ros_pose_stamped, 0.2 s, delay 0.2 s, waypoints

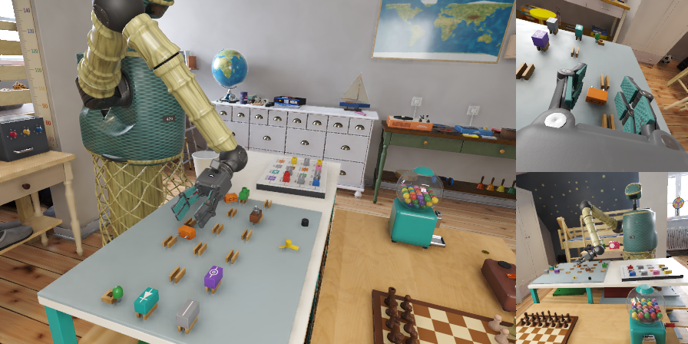R 745 -325 67, 20 -89 -41, -98 -21 -1, 60. Base. Camera 1306 -755 441, -59 73 -34, 77 64 5
pose: {position: {x: 0.7449, y: -0.3249, z: 0.0674}, orientation: {x: 0.653, y: -0.530, z: 0.424, w: 0.336}}
gripper: {position: 0.0599}
base: {forward: 0.0000, left: 0.0000, turn_left: 0.000}

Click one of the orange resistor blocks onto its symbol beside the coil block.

pose: {position: {x: 0.7452, y: -0.3254, z: 0.0479}, orientation: {x: 0.655, y: -0.531, z: 0.421, w: 0.334}}
gripper: {position: 0.0539}
